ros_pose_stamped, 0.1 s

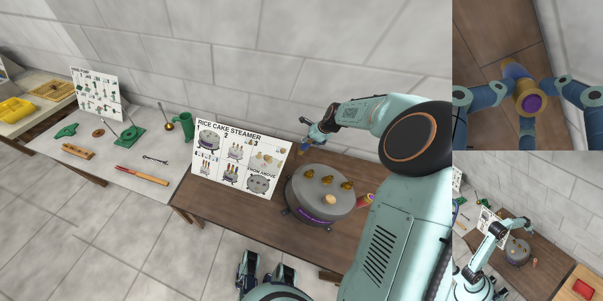R 644 6 150, 38 0 -93, 60 -76 24, 29, tips 0 -22 146, 19 11 145, -20 11 146. Base. Camera 45 235 723, 56 20 -81, 34 -94 0
pose: {position: {x: 0.6438, y: 0.0057, z: 0.1502}, orientation: {x: 0.920, y: 0.341, z: 0.181, w: 0.065}}
gripper: {position: 0.0286}
thumb: {thumb_x: 0.0000, thumb_y: -0.0220, thumb_z: 0.1459}
index: {index_x: 0.0194, index_y: 0.0112, index_z: 0.1453}
middle: {middle_x: -0.0197, middle_y: 0.0110, middle_z: 0.1460}
base: {forward: 0.0000, left: 0.0000, turn_left: 0.000}

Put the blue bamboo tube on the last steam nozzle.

pose: {position: {x: 0.6283, y: -0.0060, z: 0.1980}, orientation: {x: 0.927, y: 0.327, z: 0.174, w: 0.066}}
gripper: {position: 0.0137}
thumb: {thumb_x: 0.0000, thumb_y: -0.0018, thumb_z: 0.1364}
index: {index_x: -0.0044, index_y: -0.0031, index_z: 0.1310}
middle: {middle_x: 0.0057, middle_y: -0.0035, middle_z: 0.1306}
base: {forward: -0.0001, left: 0.0001, turn_left: 0.000}
